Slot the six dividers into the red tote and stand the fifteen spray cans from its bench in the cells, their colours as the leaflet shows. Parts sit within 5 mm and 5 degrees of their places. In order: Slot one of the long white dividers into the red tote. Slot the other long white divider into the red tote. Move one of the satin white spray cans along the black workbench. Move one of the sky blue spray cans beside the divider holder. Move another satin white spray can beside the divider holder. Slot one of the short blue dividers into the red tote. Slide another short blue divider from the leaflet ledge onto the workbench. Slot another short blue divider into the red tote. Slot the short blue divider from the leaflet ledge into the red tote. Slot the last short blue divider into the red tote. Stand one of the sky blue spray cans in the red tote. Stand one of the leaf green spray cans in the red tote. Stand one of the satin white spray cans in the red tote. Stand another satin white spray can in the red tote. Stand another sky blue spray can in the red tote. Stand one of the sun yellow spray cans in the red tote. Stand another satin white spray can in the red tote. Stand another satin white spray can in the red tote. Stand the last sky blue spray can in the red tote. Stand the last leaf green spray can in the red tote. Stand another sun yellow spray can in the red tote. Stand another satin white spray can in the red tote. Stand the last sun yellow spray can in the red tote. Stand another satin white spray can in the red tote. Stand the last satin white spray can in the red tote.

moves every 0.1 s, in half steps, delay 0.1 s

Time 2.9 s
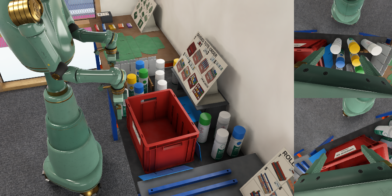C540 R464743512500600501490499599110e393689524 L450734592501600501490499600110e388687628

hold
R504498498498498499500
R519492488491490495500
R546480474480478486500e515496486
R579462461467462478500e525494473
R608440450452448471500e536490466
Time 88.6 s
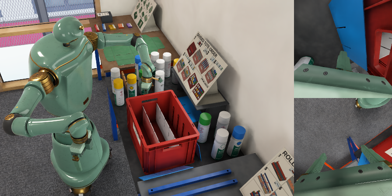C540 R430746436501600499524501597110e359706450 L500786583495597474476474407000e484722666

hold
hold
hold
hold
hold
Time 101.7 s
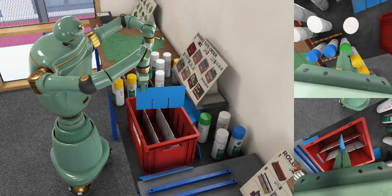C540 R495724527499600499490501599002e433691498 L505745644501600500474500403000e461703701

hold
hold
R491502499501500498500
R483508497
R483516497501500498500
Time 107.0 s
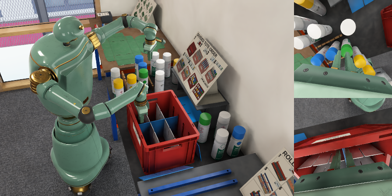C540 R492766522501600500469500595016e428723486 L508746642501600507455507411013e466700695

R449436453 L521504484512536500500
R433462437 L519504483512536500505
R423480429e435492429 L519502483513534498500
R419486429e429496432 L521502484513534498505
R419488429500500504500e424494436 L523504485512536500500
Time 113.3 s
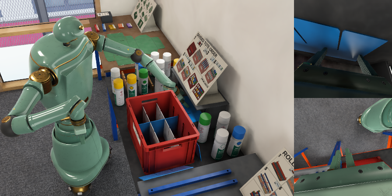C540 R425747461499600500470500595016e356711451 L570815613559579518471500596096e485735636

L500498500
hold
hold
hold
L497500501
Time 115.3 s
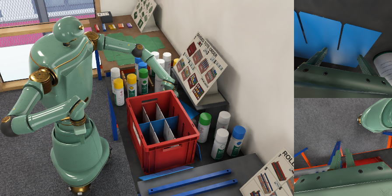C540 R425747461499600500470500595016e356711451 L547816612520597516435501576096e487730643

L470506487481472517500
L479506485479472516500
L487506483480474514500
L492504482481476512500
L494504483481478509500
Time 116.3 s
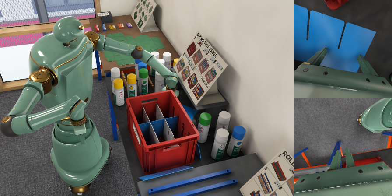C540 R425747461499600500470500595016e356711451 L541816605497600493412500547096e486733644

L498510499501496503500
L498510496499488502500
L496510495499480502500
L493510496499476502500
L491510495496474502500
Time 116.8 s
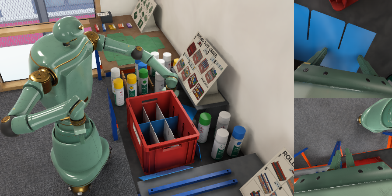C540 R425747461499600500470500595016e356711451 L541816604497600492406500535096e486734644

L490510497496472502500
L489510498496472502500
L488510500496472502500
L485510502496470502500
L482510503496470502500
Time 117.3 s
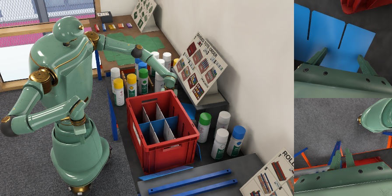C540 R425747461499600500470500595016e356711451 L539816603499599488401501513096e486734648

L481510505496470502500
L477510503496470502500
L474510501496470502500
L468510500499472502500
L463510496499472502500
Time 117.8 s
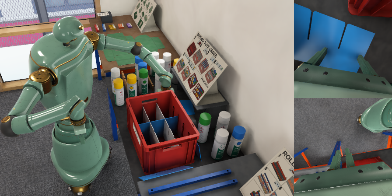C540 R425747461499600500470500595016e356711451 L534816603503599485401501486096e484733656

L454510491499478502500
L449510488501482503500
L445510486501484503500
L445510486501486503500
L448510486501488503500
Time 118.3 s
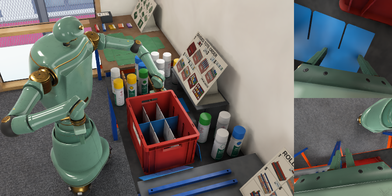C540 R425747461499600500470500595016e356711451 L522816601506599486405501468096e483733663

L456510488501490503500
L472510493501494503500
L487510499
hold
hold
L471510494501500503500
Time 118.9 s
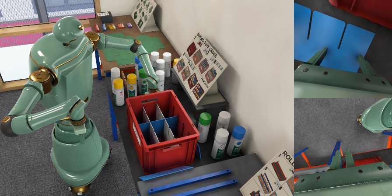C540 R425747461499600500470500595016e356711451 L515816598506599487407501462096e482733665

L444510485502500504500
L428510481504500505500
L424510479504502505500
L423510477
L421510476502500504500
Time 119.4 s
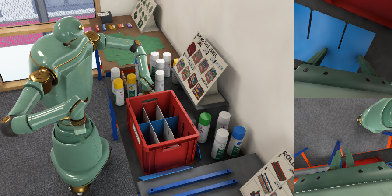C540 R425747461499600500470500595016e356711451 L500816594505599489407501463096e482734664

L420510478504500505500
L420510478
L421510476
L421510476
L421510476
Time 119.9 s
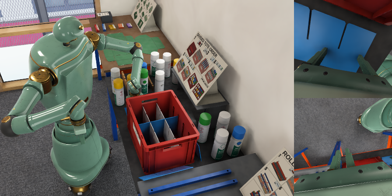C540 R425747461499600500470500595016e356711451 L482816588504600491407501463096e482736660

L421510476
L421508476
L420508478501502503500
L426508480
L432508481
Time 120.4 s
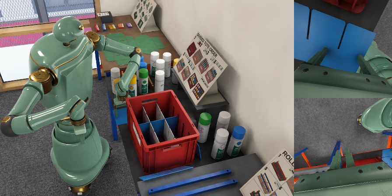C540 R425747461499600500470500595016e356711451 L460817581504600492407501463096e482743650

L445508484
L456508488
L462508489
L466508491
L478504494
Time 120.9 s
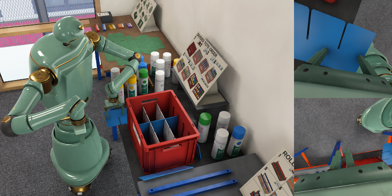C540 R425746461499600500470500595016e356711451 L449817578504600492407501463096e481746643

L491496499
L497478501
L500460500
L500446500
L500440500
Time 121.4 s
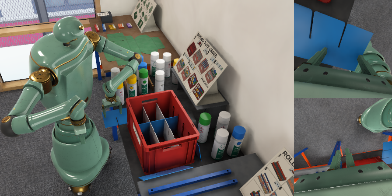C540 R425746461499600500470500595016e356711451 L446811577503600491407500463096e483743641

L500446500
L500460500
L500478500
hold
hold
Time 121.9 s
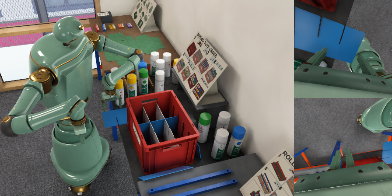C540 R425747461499600500470500595016e356711451 L446800577503600491407500463096e485738641

hold
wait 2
B500496504
B501490510
B501482518
B501475525
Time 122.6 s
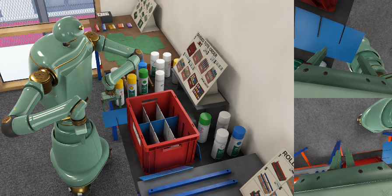C540 R426746460499600500469500595016e357711449 L446800576503600491407500462096e483738641

B502468532
B503462538
B503457543
L498500499 B504453547
B505449551
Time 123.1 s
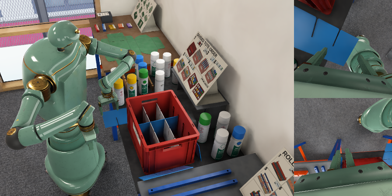C540 R437747451499600500457500590016e370711432 L442800569504600492413500451096e471738637

B505446554
B505444557
B505443557
B505443556
B505445555
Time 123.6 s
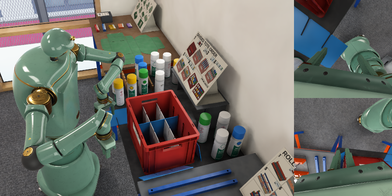C540 R459747439499600500438500578016e401711403 L437800554506600493426500433096e449738627

B505447554
B504450550
B504454546
B503459541
B502465535
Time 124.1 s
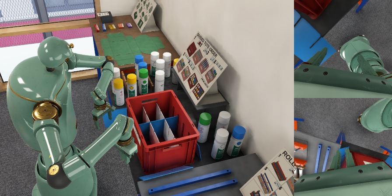C540 R480747432499600500424500565016e429711387 L436800542507600494440500420096e434738615

B502471528
B502478522
B501485515
B500493507
hold
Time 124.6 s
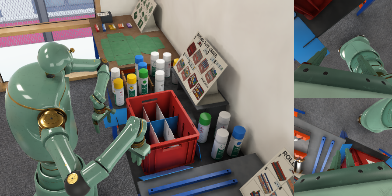C540 R489747431499600500419500559016e440711382 L437800536508600495447500415096e430738611

hold
hold
hold
hold
hold
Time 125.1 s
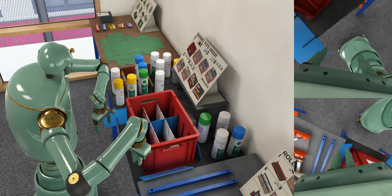C540 R489747431499600499419500558016e440711382 L436800536508600495447500415096e429738610

R521504508503510502503 L489504519499492506494
R545510518506520506506 L479508536497484512485
R565518527508528507500 L470512550495476516500
R577522531510532506504 L465514556495472520493
R581528532512536507500 L463512550494468522500
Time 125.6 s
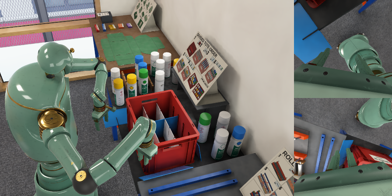C540 R498749434496600503427495568022e447713386 L433802543501600494457494410081e423739617

R581534532512536507503 L468508542495468520495
R579542531512536507500 L471506537497468521500
R576552529510536506503 L474504531497468521496
R568568526510536506500 L476502525495468520500
R557580522511532504500 L476500521495468520497
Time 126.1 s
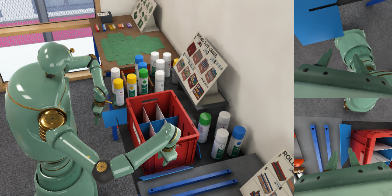C540 R521761443490598517457481588032e463720403 L424804555482597486492484402065e405740630

R536574514508524502500 L475500518495468520500
R517560507503514499500 L479500516496468519497
R505536503502508497500 L480498514498468520500
R502514501 L479496511498468520500
L481496509496466519500
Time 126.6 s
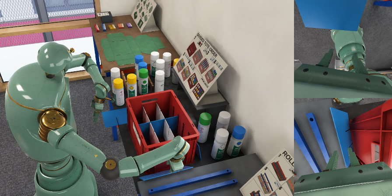C540 R528777446491597523472475593032e465726408 L419804559472593476521482404059e397741633

R500500500 L482498510495466520495
L482498510495468520500
L482496510496468519500
L483496509496468519500
L483496509496468519495
